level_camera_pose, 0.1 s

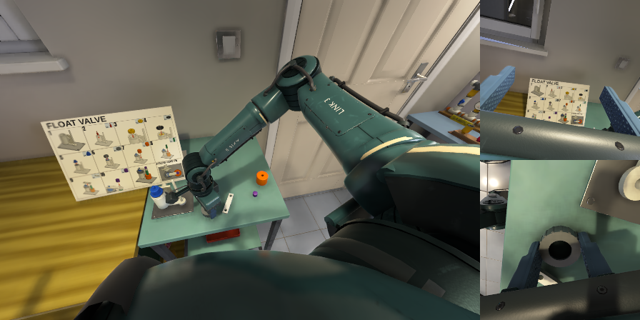R -107 520 280, 1 100 0, -66 0 75, 46. L -435 -31 -38, -13 7 99, 99 1 13, 110. Base. Head -30 45. Camera 534, 0 71 70, 100 0 0
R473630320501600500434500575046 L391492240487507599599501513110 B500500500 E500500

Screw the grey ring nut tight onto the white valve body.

R473626319501600500431500573037 E501500
